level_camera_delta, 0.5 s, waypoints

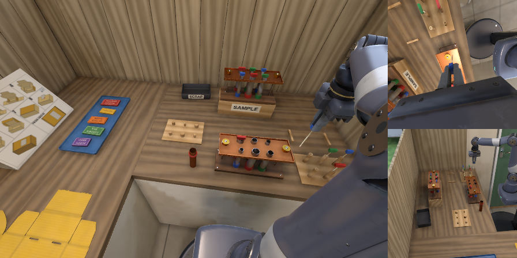R 382 387 361, 0 100 0, -14 0 -99, 9. Base. Camera 702, 0 74 67, 100 0 0

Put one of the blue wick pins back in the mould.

R331513525500500500498 B500500500
